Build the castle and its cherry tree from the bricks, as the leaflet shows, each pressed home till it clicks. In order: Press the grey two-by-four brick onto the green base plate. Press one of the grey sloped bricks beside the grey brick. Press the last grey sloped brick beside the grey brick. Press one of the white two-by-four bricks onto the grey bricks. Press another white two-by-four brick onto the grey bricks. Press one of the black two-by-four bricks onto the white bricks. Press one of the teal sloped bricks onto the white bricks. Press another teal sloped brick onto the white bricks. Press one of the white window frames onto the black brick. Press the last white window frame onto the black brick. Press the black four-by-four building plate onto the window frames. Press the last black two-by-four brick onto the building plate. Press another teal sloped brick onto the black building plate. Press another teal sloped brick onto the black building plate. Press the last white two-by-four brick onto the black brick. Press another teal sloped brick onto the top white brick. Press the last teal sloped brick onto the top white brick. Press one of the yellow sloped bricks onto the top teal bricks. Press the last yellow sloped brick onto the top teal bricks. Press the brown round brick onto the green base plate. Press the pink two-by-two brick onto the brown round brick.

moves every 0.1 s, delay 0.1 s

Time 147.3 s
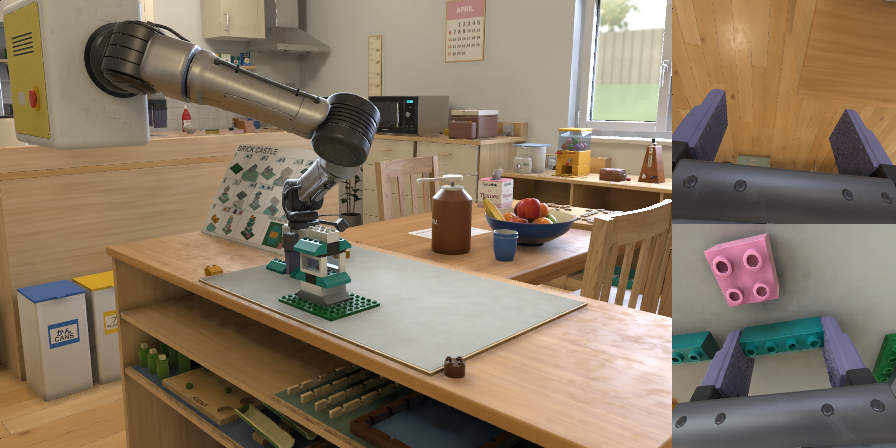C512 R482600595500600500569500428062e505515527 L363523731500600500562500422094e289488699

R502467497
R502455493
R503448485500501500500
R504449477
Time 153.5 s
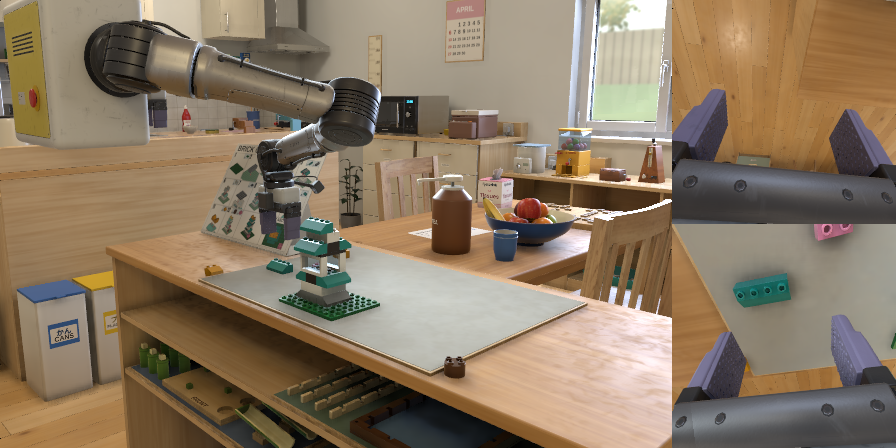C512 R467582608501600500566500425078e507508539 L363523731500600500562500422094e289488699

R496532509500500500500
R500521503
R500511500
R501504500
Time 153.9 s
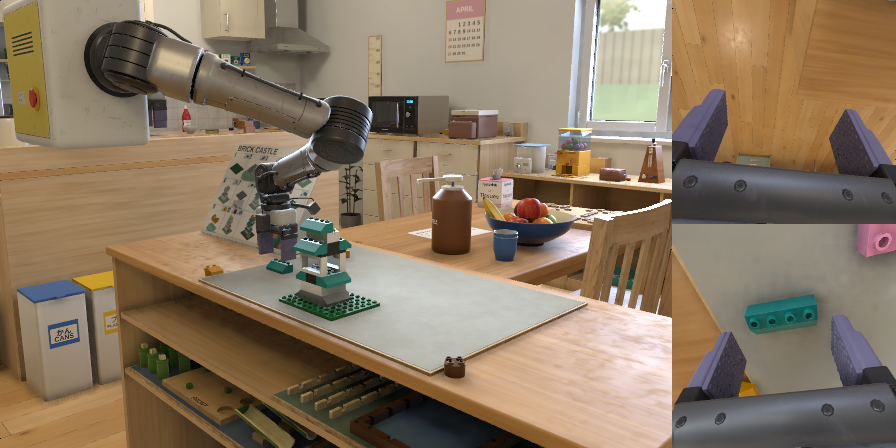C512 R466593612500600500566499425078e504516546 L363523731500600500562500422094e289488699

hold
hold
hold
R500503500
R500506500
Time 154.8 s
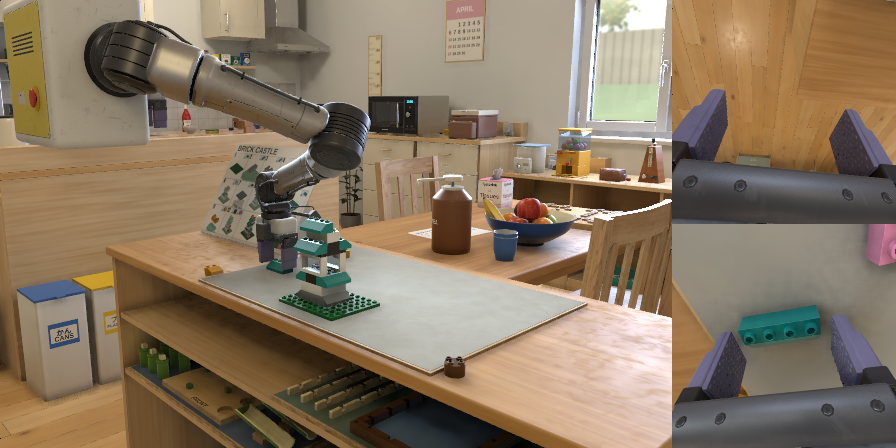C512 R466599612500600500566500425078e502519546 L363523731500600500562500422094e289488699

R500504500
R500501500
hold
hold
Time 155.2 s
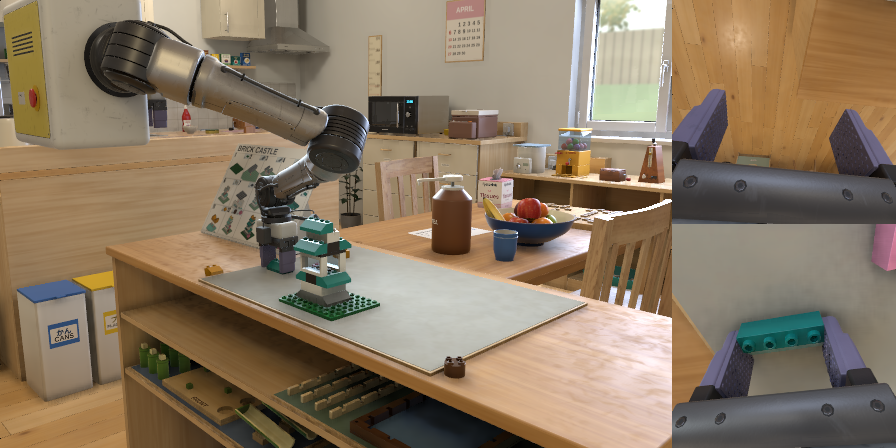C512 R466600612500600500566500425062e502521546 L363523731500600500562500422094e289488699

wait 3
R500493500
R500483500500499500500
R502471498500494500500e509479497
R503462495500487500500
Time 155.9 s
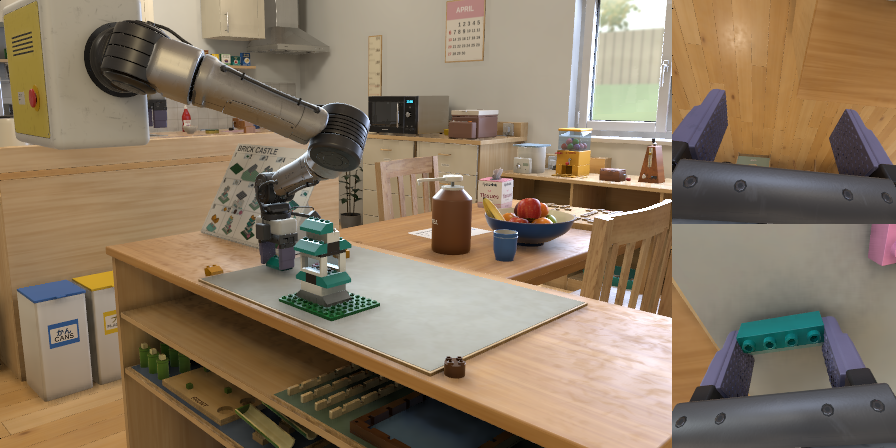C512 R466597612500600500567500425062e503519546 L363523731500600500562500422094e289488699

R506461491500477500500
R507466488500469501500
R509472485499465500500
R510475484499464500500
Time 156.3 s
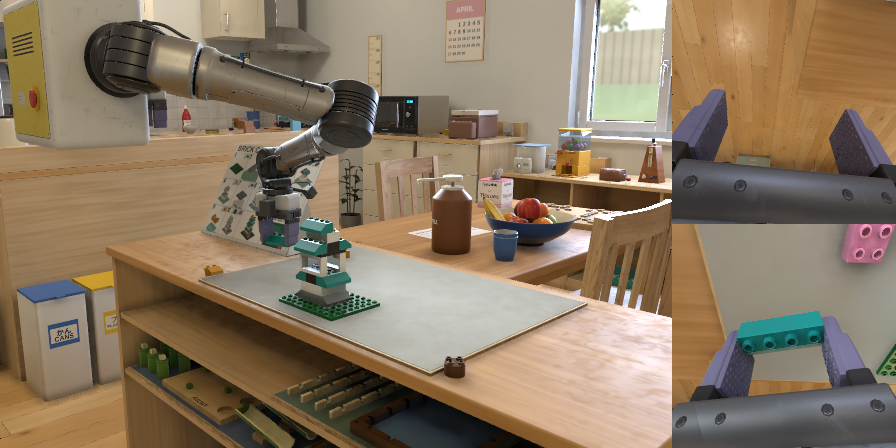C512 R468582608500600501586500448062e507508542 L363523731500600500562500422094e289488699

R511477482500464500500e506474482
R512479480500464500500e506472478
R513481478500465500500
R513482478500465500500
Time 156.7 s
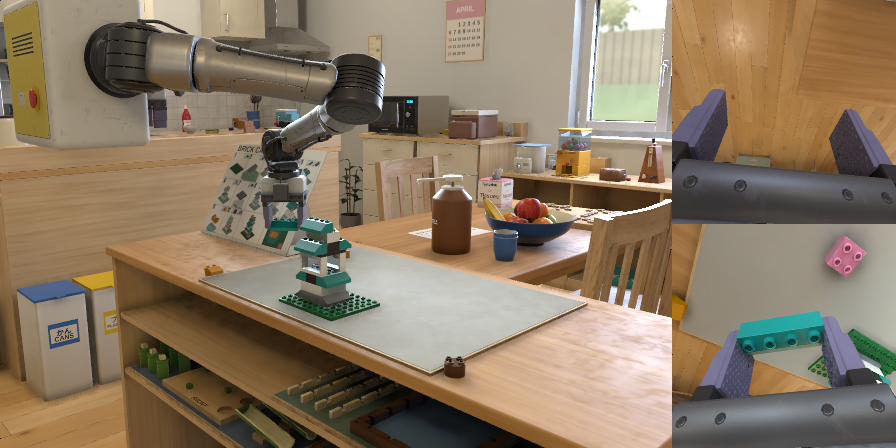C512 R472572601500600500600500497062e510497535 L363523731500600500562500422094e289488699

R513484477499464500500
R514484476499464500500
R515485476500464500500
R515487475500464500500e497483468
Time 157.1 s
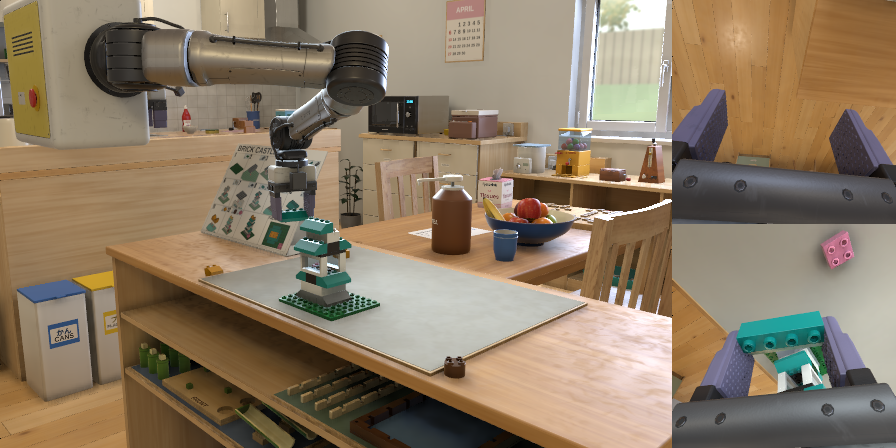C512 R477565592500600500589500546062e510489523 L363523731500600500562500422094e289488699

R515488475500464500500
R515488475500464500500
R515489475500464500500
R515490475499464500500
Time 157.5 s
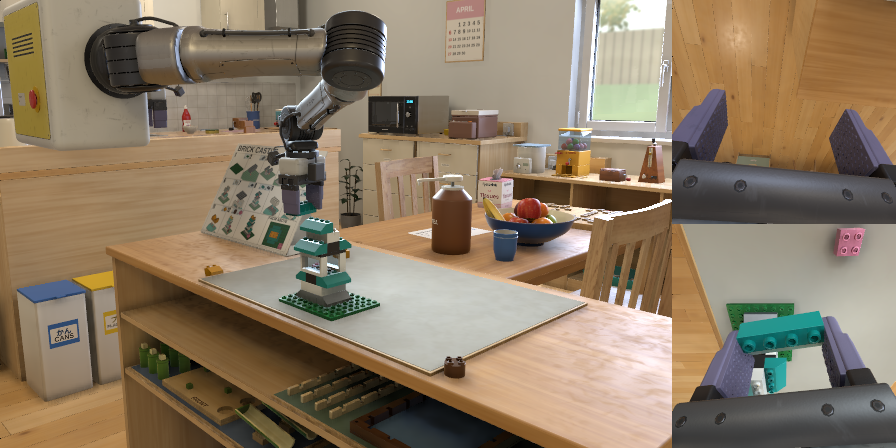C512 R484560581500600501556499583062e508483509 L363523731500600500562500422094e289489699

R515491476499464500500e490493471
R514492476500464500500e489492471
R514493476500464500500
R513494478500464500500
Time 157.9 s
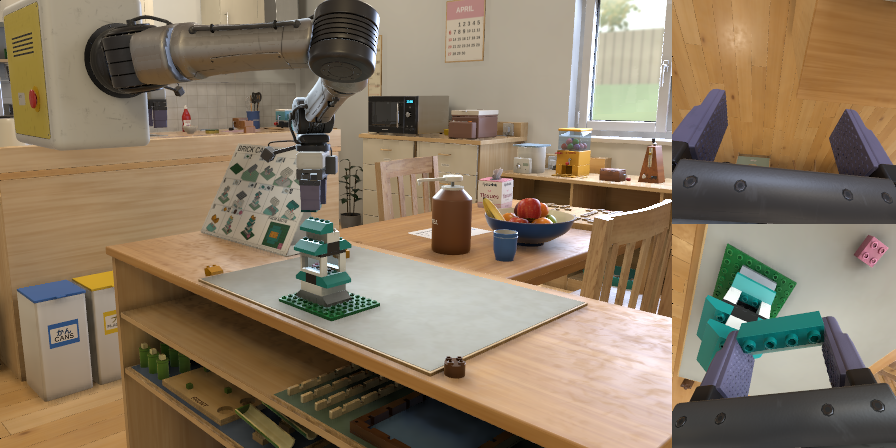C512 R490556571500600500508500600062e504480496 L363523731500600500562500422094e289488699

R513496479500464500500
R511497481500464500500
R510499483500466499500e489507482
R508501487500470499500e491508484
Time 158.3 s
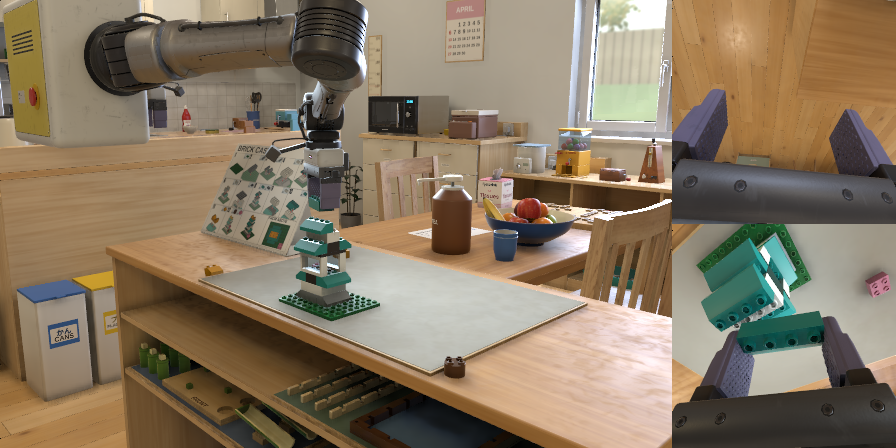C512 R495554562499600501458499591062e499480485 L363523731500600500562500422094e289488699

R506504489499481500500
R505506493499491500500
R503506496
hold
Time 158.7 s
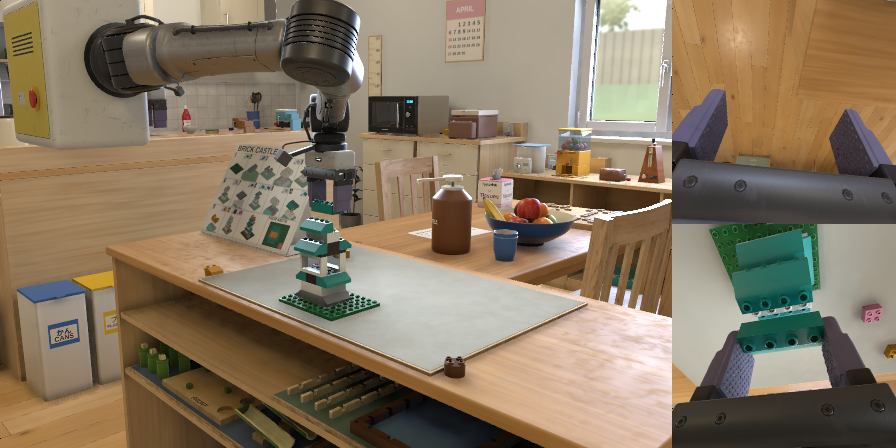C512 R498555558500600500434500575062e496483481 L363523731500600500562500422094e289488699

hold
hold
R500503501
R501507502
R501512501
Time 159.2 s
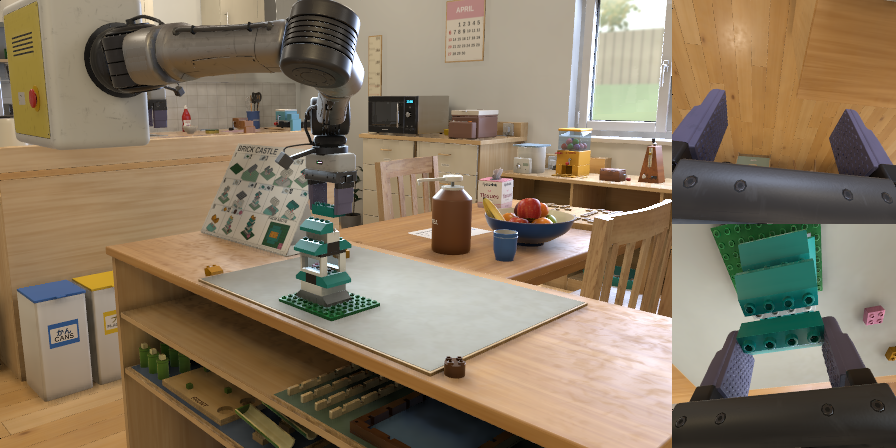C512 R498557558500600500433500574062e496483481 L363523731500600500562500422094e289488699

R500513500
R499512500501500500500
R499508500
R500505500
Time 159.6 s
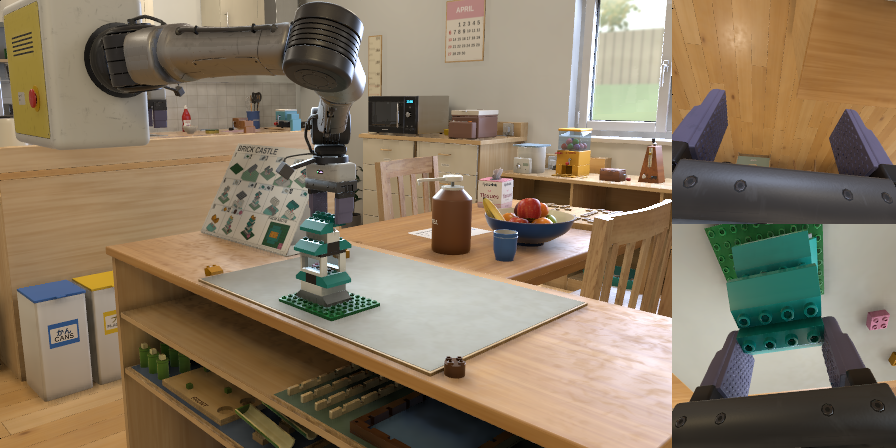C512 R498561558500600500433500574062e497484482 L363523731500600500562500422094e289488699

hold
R500501501
R499501501
R499501500
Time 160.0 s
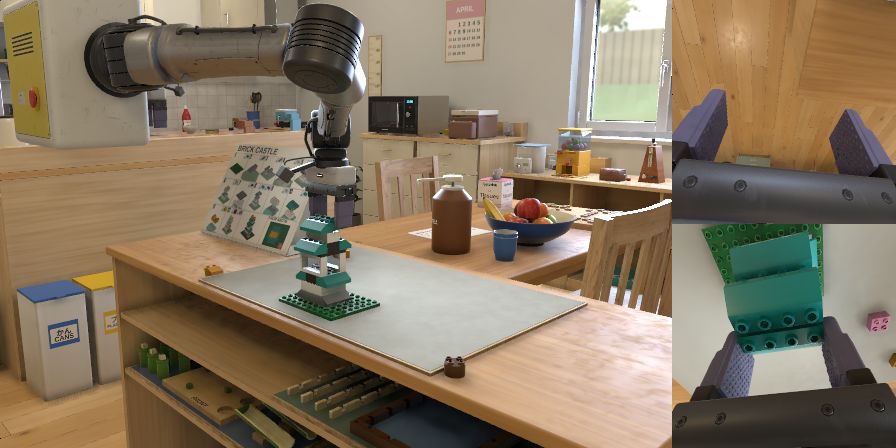C512 R498563558500600500433500574062e497485482 L363523731500600500562500422094e289488699

R499501499
R500501498
hold
R500503499
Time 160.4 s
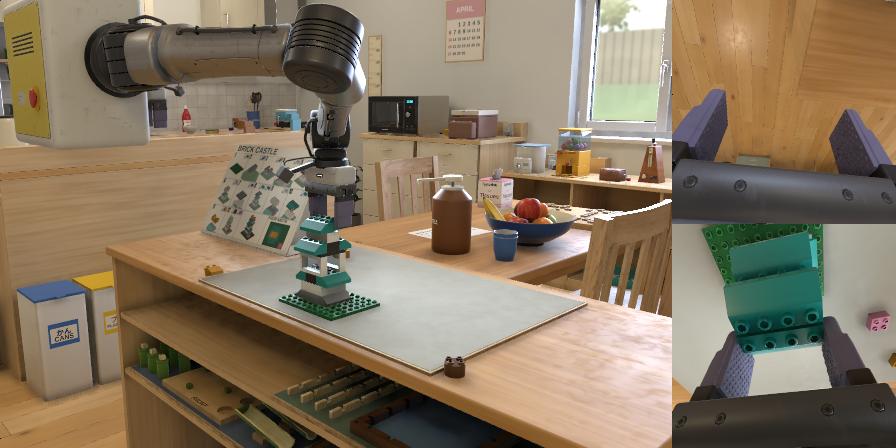C512 R498563558500600501433500574062e497485482 L363523731500600500562500422094e289488699

R499506500
R498508500
R497510499
hold
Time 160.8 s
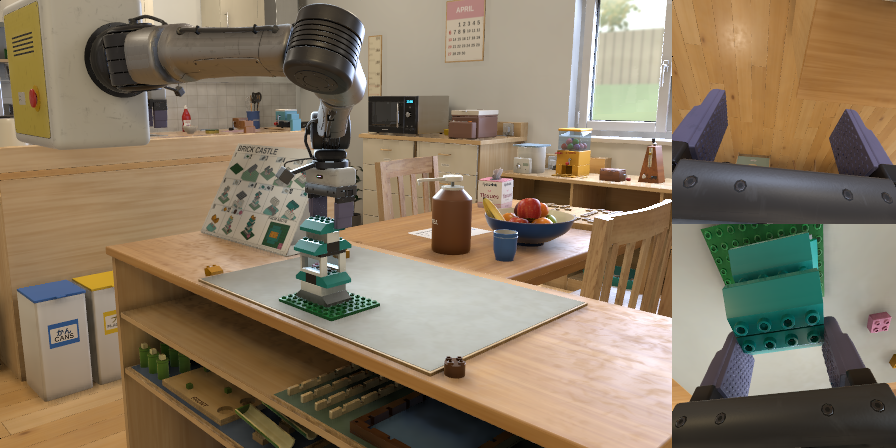C512 R498563558500600500433500574062e497485483 L363523731500600500562500422094e289488699

R497509499
hold
hold
R499504500
R500501500500500500511
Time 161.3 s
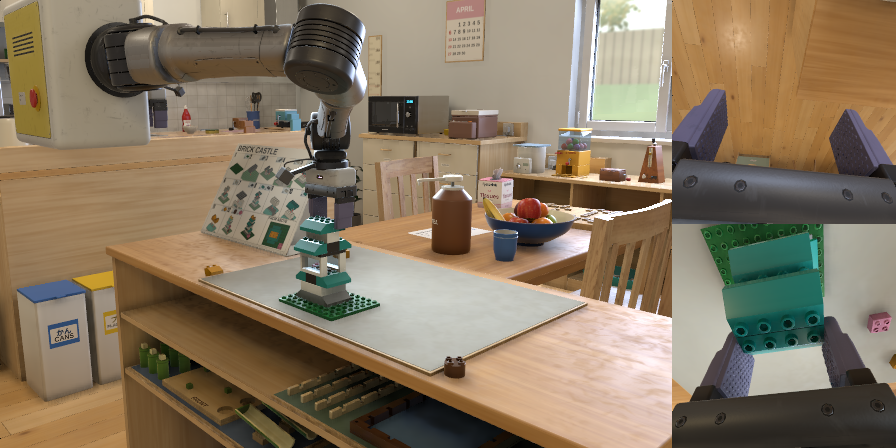C512 R498563558500600500433500574062e497485483 L363523731500600500562500422094e289488699

R500500500
hold
hold
hold
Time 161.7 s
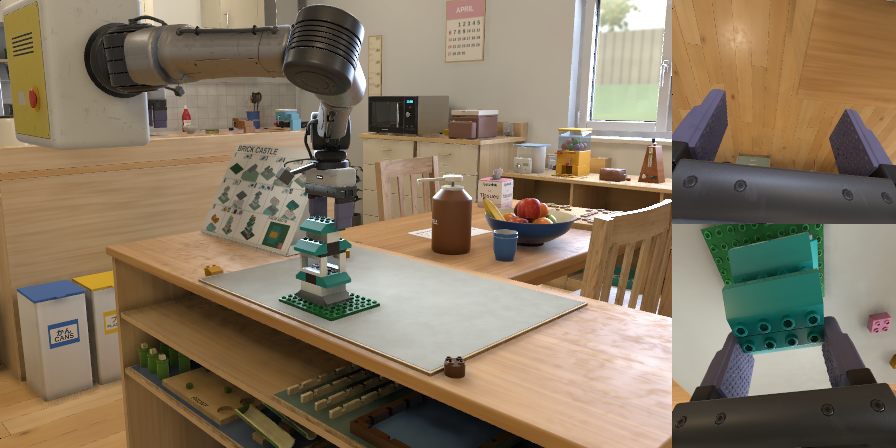C512 R498563558500600500433500574065e497485483 L363523731500600500562500422094e289488699

hold
R500499500
R500493500
R499485502500502500473
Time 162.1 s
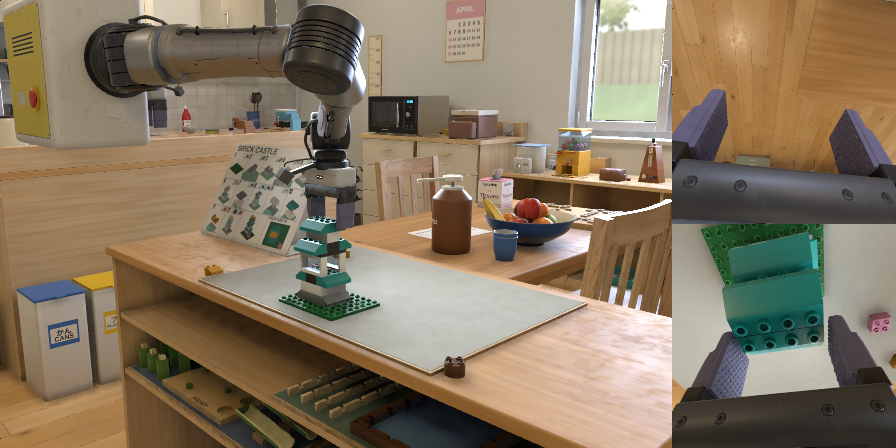C512 R498563558500600500433500574073e497485482 L363523731500600500562500422094e289488699

R493476508501509499500
R486473515502518497500e503490506
R479480528503526496500
R474491538503530495500
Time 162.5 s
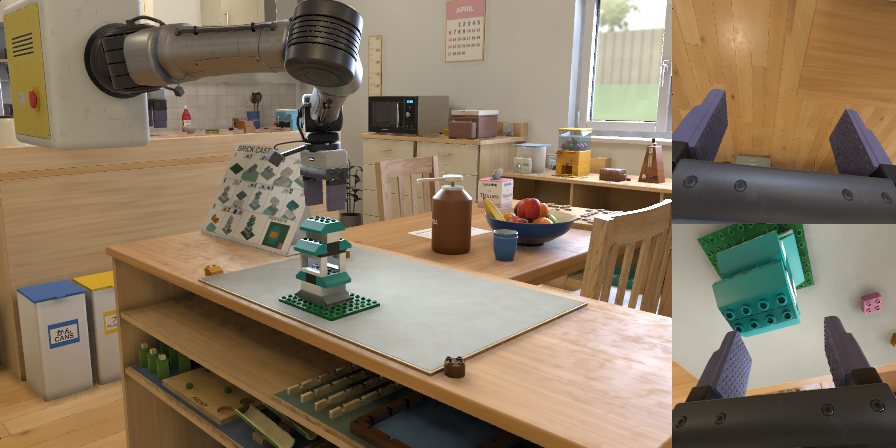C512 R494554562503600502447500585063e497483483 L363523731500600500562500422094e289489699

R470502544502530495500
R467508543501529495500
R465512540501527495500
R463514537501526495500
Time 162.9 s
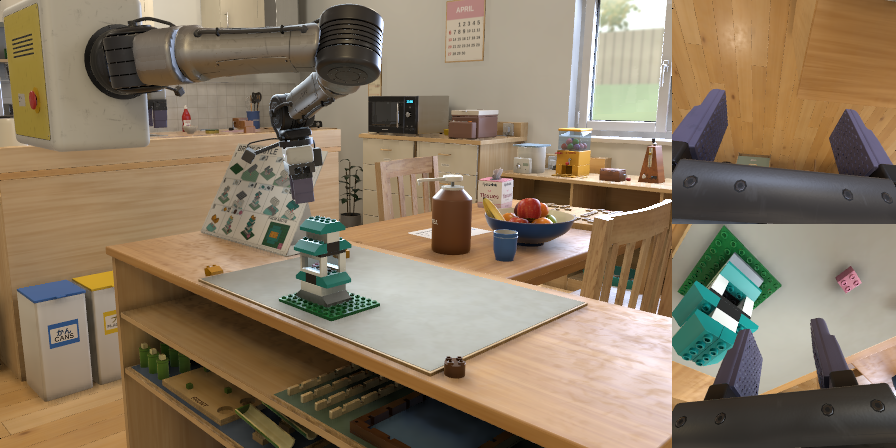C512 R482554579511599501486500599046e507482504 L363523731500600500562500422094e289489699

R459517532500525496500e508518573
R456518528500524496500e502523571
R455520524500523496500e495527569
R454521521499523496500
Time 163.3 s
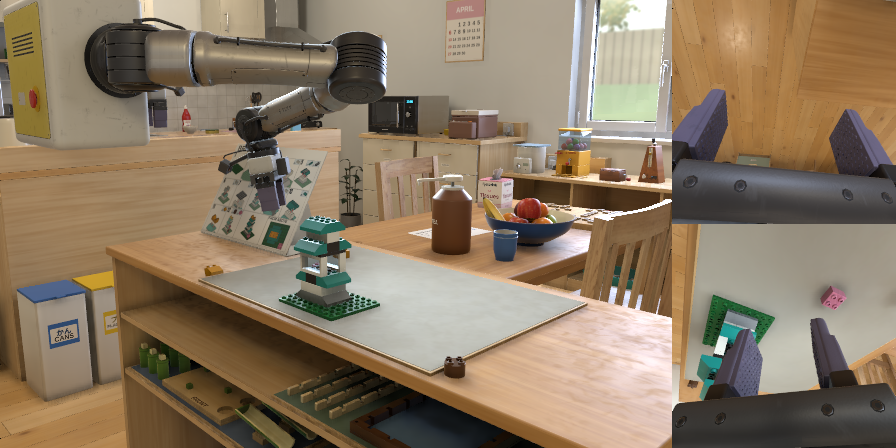C512 R464561592517598496520500598046e510489534 L363523731500600500562500422094e289488699

R454522519499523496500
R453523518499523496500
R454526518498524497500
R456528517497525497500
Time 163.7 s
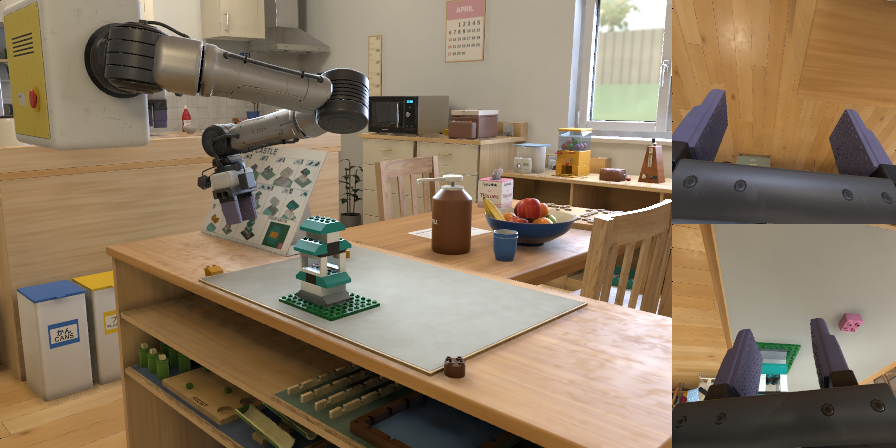C512 R445571600521597488550500586046e504504560 L363523731500600500562500422094e289488699

R461532517497525497500
R466536516497524497500
R478535512498515498500
R488530507500506499500
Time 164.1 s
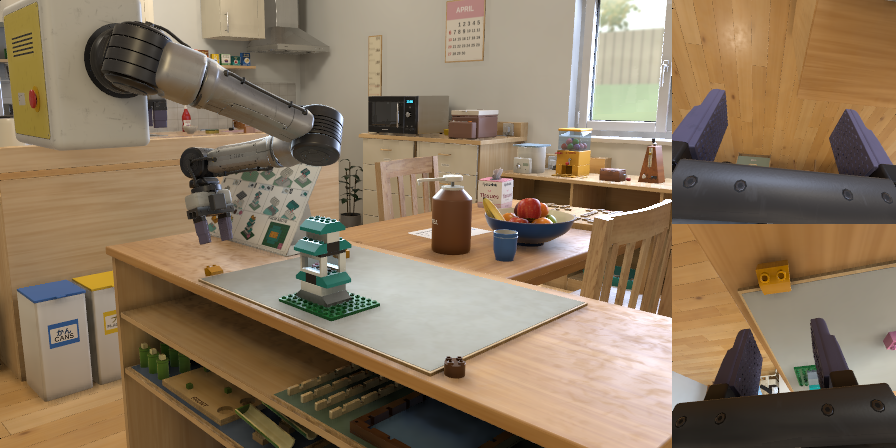C512 R430584607519595476576501564046e491521575 L363523731500600500562500422094e289488699

R497520503
R500512501
hold
hold
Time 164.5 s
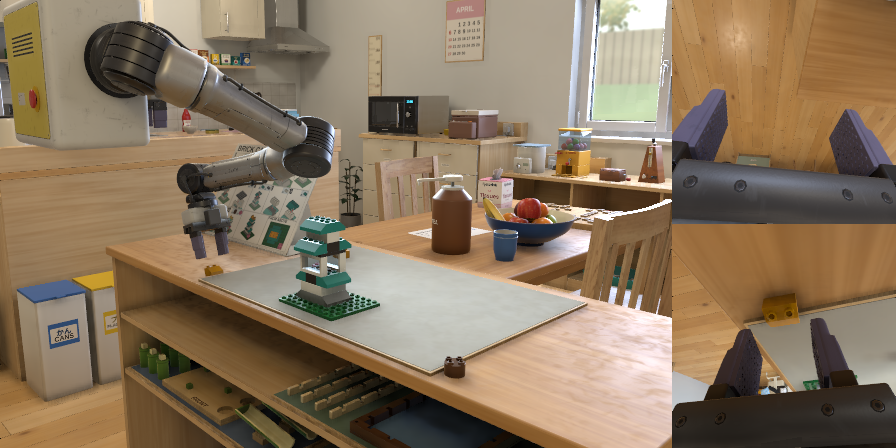C512 R428592608519595476578500563046e487527577 L363523731500600500562500422094e289489699

hold
R500504499
R501508498
R503515496
R504518495500499500472
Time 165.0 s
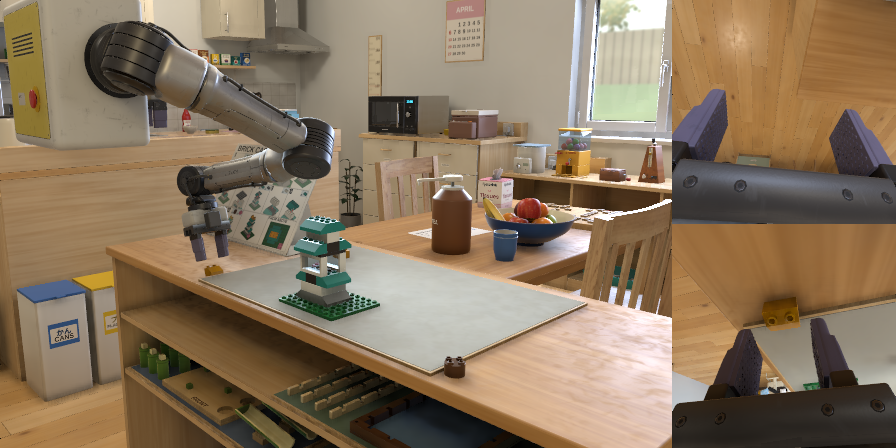C512 R428594608519595477578500563046e487528577 L363523731500600500562500422094e289489699

R503517495
R502512497
hold
hold
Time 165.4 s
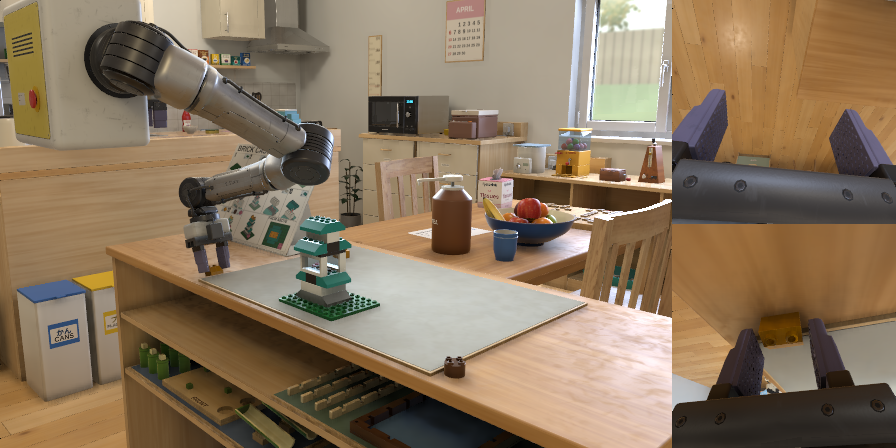C512 R430600606519595477577500564038e486530575 L363523731500600500562500422094e289489699

hold
hold
R500493500
R501483500
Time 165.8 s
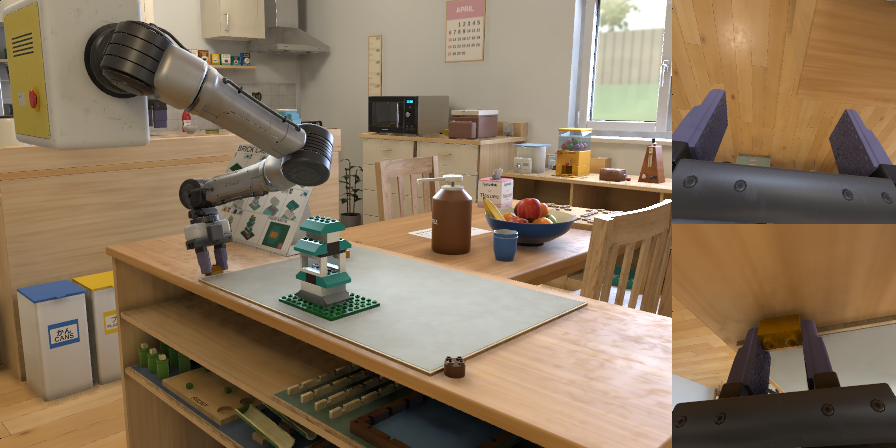C512 R430600606519595477577500564030e486530575 L363523731500600500562500422094e289489699

R504468498501500501500
R508457495
R516453490502500502500
R525455486503500503500e528465475
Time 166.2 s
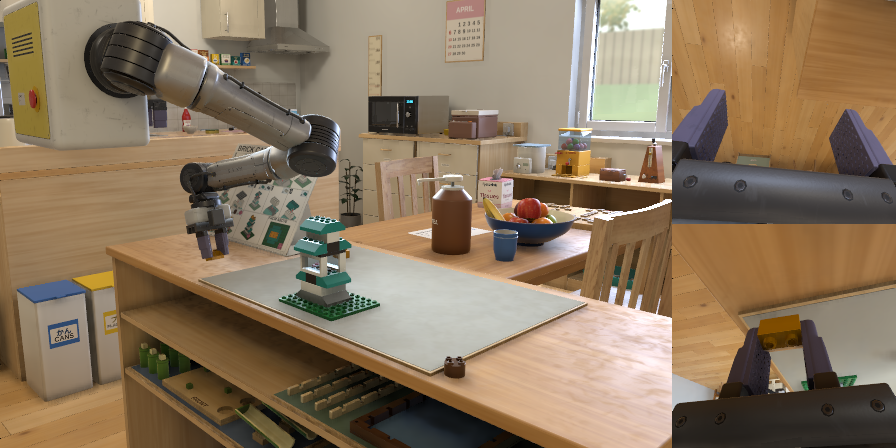C512 R431589605518596478577500564030e490524574 L363523731500600500562500422094e289489699

R534460482504500503500
R540465481504499503500
R544471481503499503500
R547474481503499503500
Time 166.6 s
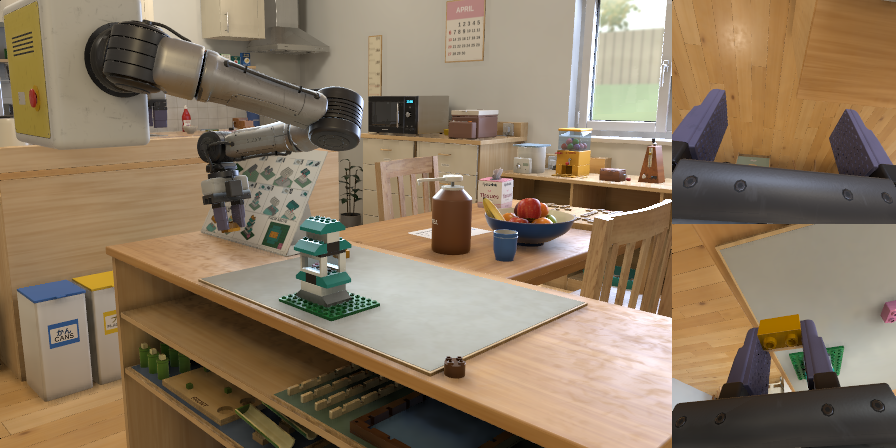C512 R444572599514598483577500564030e502510560 L363523731500600500562500422094e289488699

R548478481503500503500
R548480480503500503500
R548481478503499502500
R546483475503499502500
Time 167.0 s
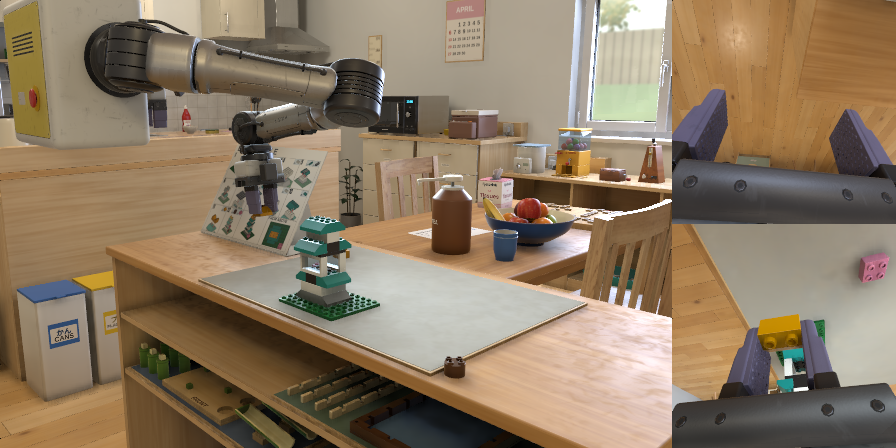C512 R463562591509599488576501565030e509499535 L363523731500600500562500422094e289488699

R542484469504499503500e494480433
R537486462504500503500e488481431
R530488455504499503500
R523490452503499503500
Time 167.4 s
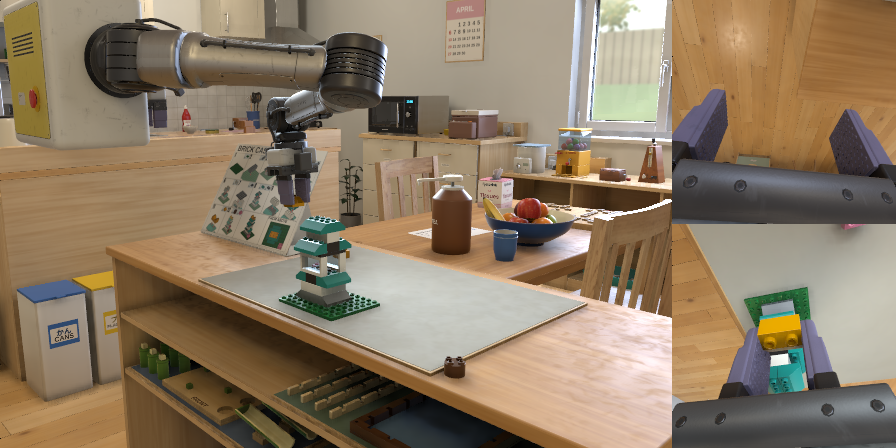C512 R481555578506600494575500566030e507490507 L363523731500600500562500422094e289489699

R519493454503499503500
R518497460504500503500
R514503474
R510507486501500501500
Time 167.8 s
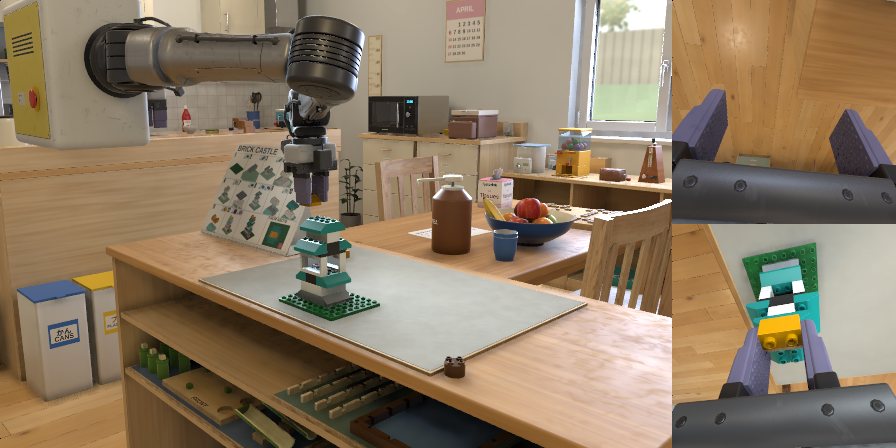C512 R489552560501600499575500567030e496488481 L363523731500600500562500422094e289489699

hold
R502502499
hold
hold
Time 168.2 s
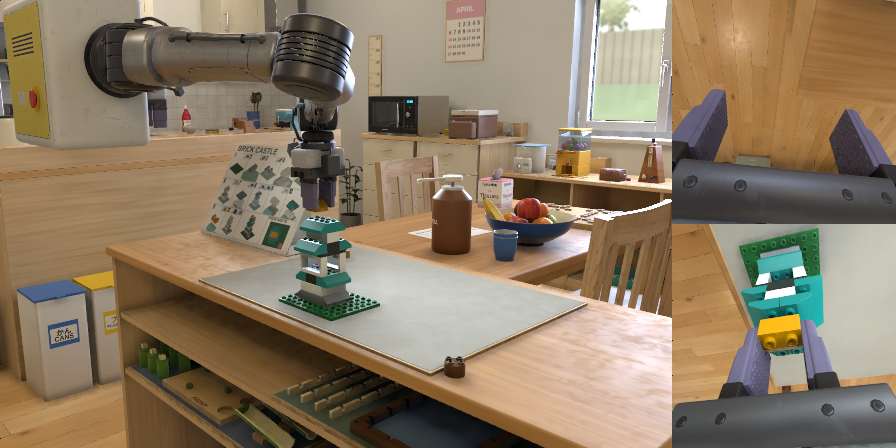C512 R492554556500600500575500567030e493488477 L363523731500600500562500422094e289488699

R500505500
R500509500
R499509500
R500506500
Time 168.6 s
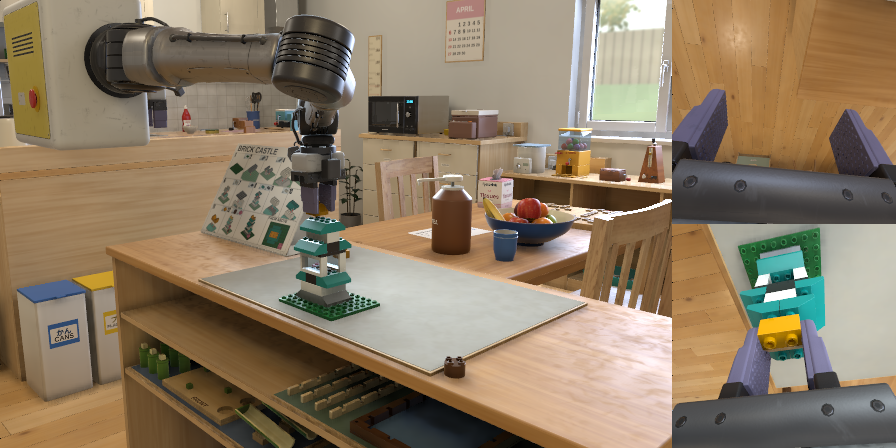C512 R492557556500600500575500567030e493489477 L363523731500600500562500422094e289488699

hold
R501502499
R500501500
R500501501
R499501501
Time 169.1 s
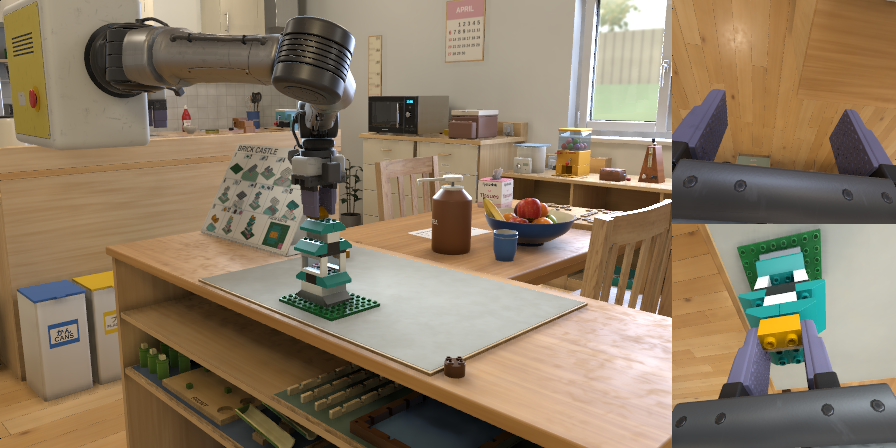C512 R492558556500600500575500567030e493489477 L363523731500600500562500422094e289488699

R498501501
R498501500
R498501499
R499503499
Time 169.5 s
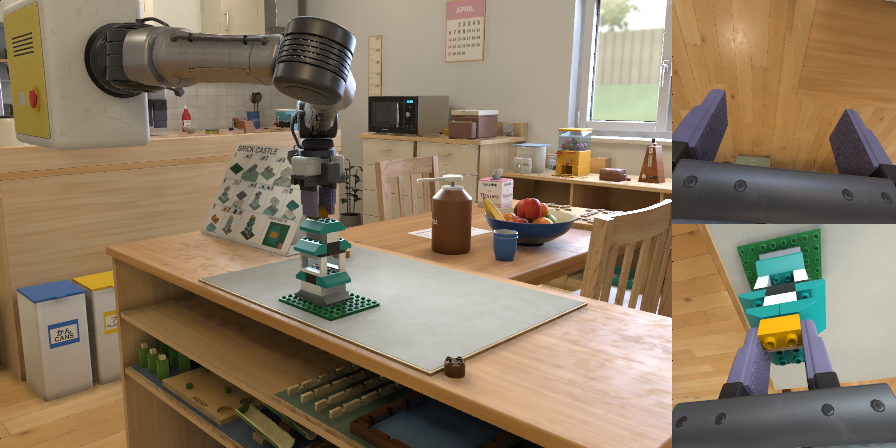C512 R492558556500600500575500567030e494489478 L363523731500600500562500422094e289488699

R499506499
R499508499
R498510499499500500500
hold
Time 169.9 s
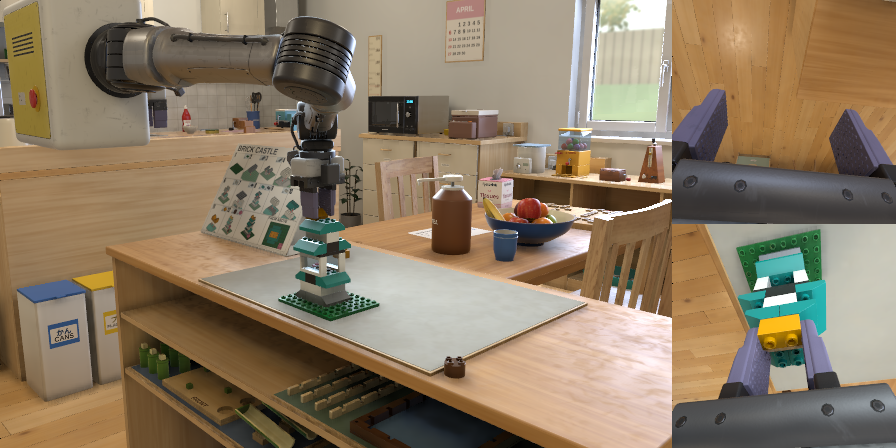C512 R492558556500600500575499567030e494489478 L363523731500600500562500422094e289488699

hold
hold
R499504499
R500501500500500500511
R500500500
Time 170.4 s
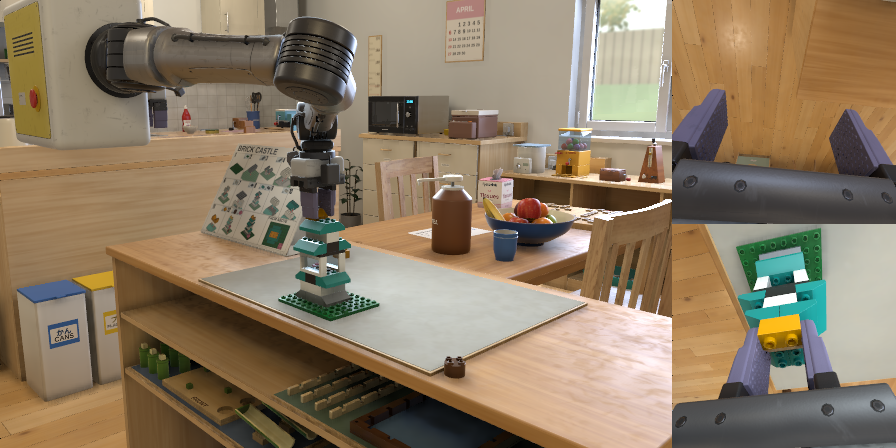C512 R492558556501600500575500567030e494489478 L363523731500600500562500422094e289489699

hold
hold
hold
hold
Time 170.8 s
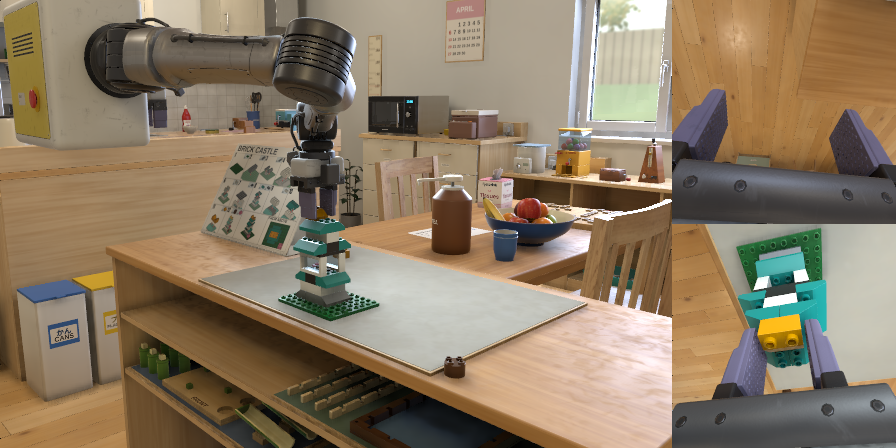C512 R492559556501600500575500567041e494489478 L363523731500600500562500422094e289489699

R500499500
R500493501
R501485503500500500505
R502476513500501500500
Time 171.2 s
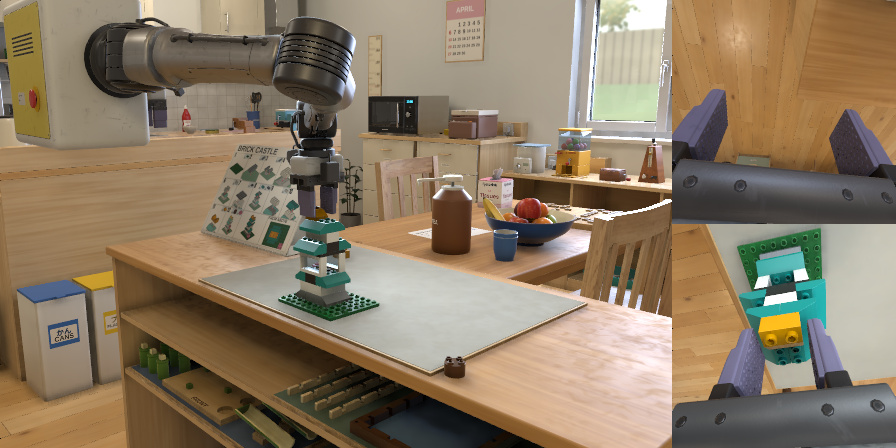C512 R492557556501600500574500567041e494489478 L363523731500600500562500422094e289488699

R504473526500502500500e515490521
R506482541500502500500
R507495550500502500500
R507507554500502501500
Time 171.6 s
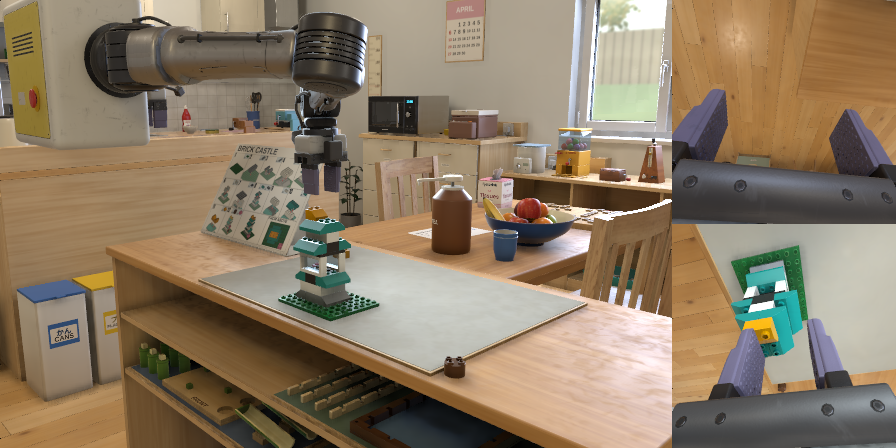C512 R494548568501600499576500565041e499486486 L363523731500600500562500422094e289488699

R507512554500502500500
R507516553500502500500
R507518553501502500500
R507520552501502500500e508510554
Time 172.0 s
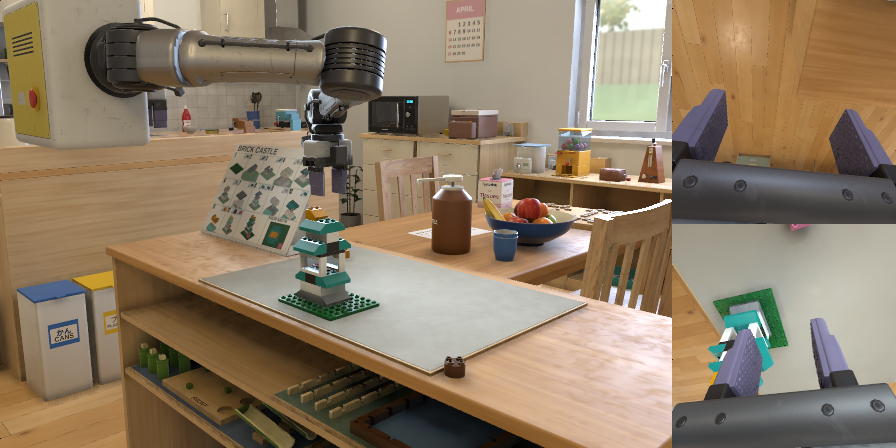C512 R497553591500600499578501563046e508489509 L363523731500600500562500422094e289488699

R507522551e505509551
R507523550501501500500
R507525549501502500500
R507527548
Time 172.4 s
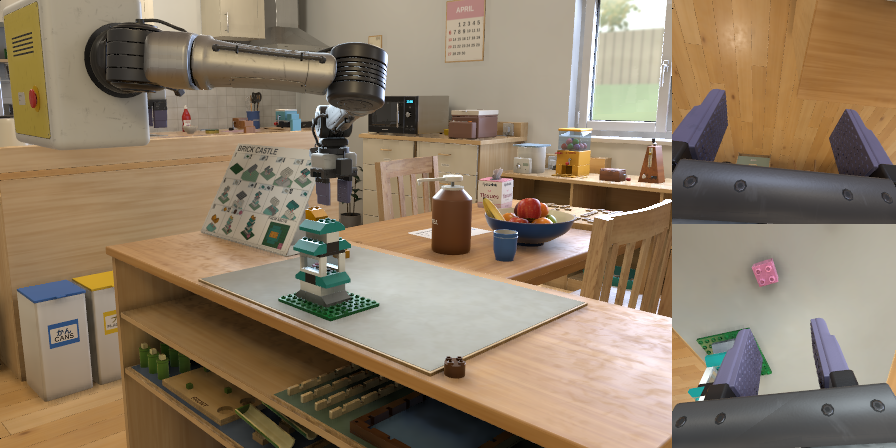C512 R499562612499600500579501561046e510493531 L363523731500600500562500422094e289488699

R507529547500502499500
R507532545
R507535542500502500500
R506539537
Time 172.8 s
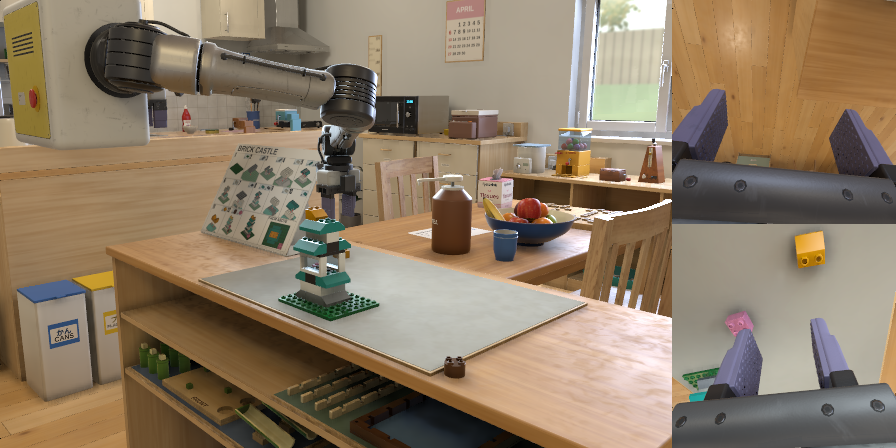C512 R502574631500600499581501559046e507501551 L363523731500600500562500422094e289488699

R505541531501501499500
R503537518
R502530508
R503520501
